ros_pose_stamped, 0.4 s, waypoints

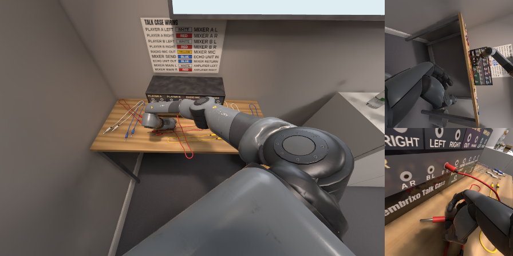R 660 -196 811, 38 -2 -92, -24 -97 -8, 12, tips 17 26 107, 26 66 109, 6 44 75, -13 40 67. L 85 146 786, 21 -96 19, -87 -9 49, 24, tips 16 -27 124, 25 -67 125, 6 -67 125, -14 -67 121. Base. Head -32 52. Camera 113 -40 1490, 52 -33 -79, -54 -84 0
right_pose: {position: {x: 0.6596, y: -0.1964, z: 0.8113}, orientation: {x: -0.973, y: 0.126, z: -0.194, w: 0.014}}
right_gripper: {position: 0.0120}
right_thumb: {thumb_x: 0.0171, thumb_y: 0.0265, thumb_z: 0.1073}
right_index: {index_x: 0.0257, index_y: 0.0659, index_z: 0.1091}
right_middle: {middle_x: 0.0056, middle_y: 0.0439, middle_z: 0.0749}
right_ring: {ring_x: -0.0131, ring_y: 0.0404, ring_z: 0.0668}
left_pose: {position: {x: 0.0846, y: 0.1458, z: 0.7862}, orientation: {x: 0.581, y: -0.258, z: 0.456, w: 0.623}}
left_gripper: {position: 0.0238}
left_thumb: {thumb_x: 0.0165, thumb_y: -0.0269, thumb_z: 0.1238}
left_index: {index_x: 0.0253, index_y: -0.0671, index_z: 0.1245}
left_middle: {middle_x: 0.0056, middle_y: -0.0673, middle_z: 0.1246}
left_ring: {ring_x: -0.0144, ring_y: -0.0670, ring_z: 0.1211}
base: {forward: 0.0000, left: 0.0000, turn_left: 0.000}
head: {pan: -0.566, tilt: 0.909}

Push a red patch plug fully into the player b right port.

right_pose: {position: {x: 0.6607, y: -0.1967, z: 0.8005}, orientation: {x: -0.972, y: 0.128, z: -0.195, w: 0.017}}
right_gripper: {position: 0.0122}
right_index: {index_x: 0.0256, index_y: 0.0658, index_z: 0.1091}
right_middle: {middle_x: 0.0056, middle_y: 0.0441, middle_z: 0.0746}
right_ring: {ring_x: -0.0132, ring_y: 0.0404, ring_z: 0.0669}
left_pose: {position: {x: 0.0847, y: 0.1459, z: 0.7862}, orientation: {x: 0.581, y: -0.258, z: 0.457, w: 0.623}}
left_gripper: {position: 0.0239}
left_index: {index_x: 0.0249, index_y: -0.0666, index_z: 0.1246}
left_middle: {middle_x: 0.0056, middle_y: -0.0670, middle_z: 0.1249}
left_ring: {ring_x: -0.0147, ring_y: -0.0670, ring_z: 0.1211}
